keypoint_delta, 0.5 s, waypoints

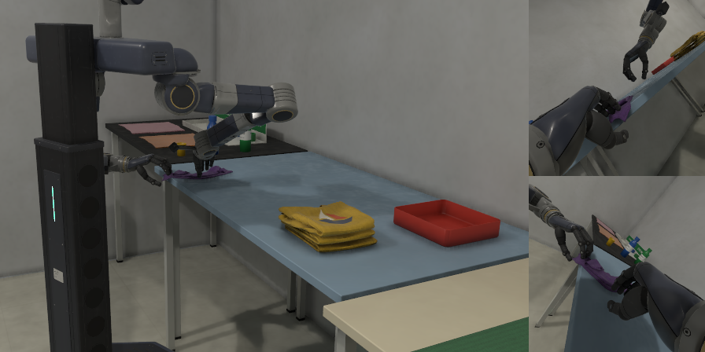R -216 516 2042, -6 91 42, -13 -42 90, 20, tips 15 29 124, 21 64 125, 4 65 125, -13 65 122, -28 67 109. L -362 572 2155, 77 62 -13, -61 78 10, 41, tips 15 -18 124, 21 -74 126, 4 -75 125, -13 -75 121, -28 -77 109. Base. Camera 564, 1 25 97, 100 -2 0

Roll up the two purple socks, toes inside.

R500500500501501496500498504t500499500i500500500m499500500r500500499l500500499 L503492500507493498494509500t500496500i500506499m500504500r500504500l500504500 B500500500
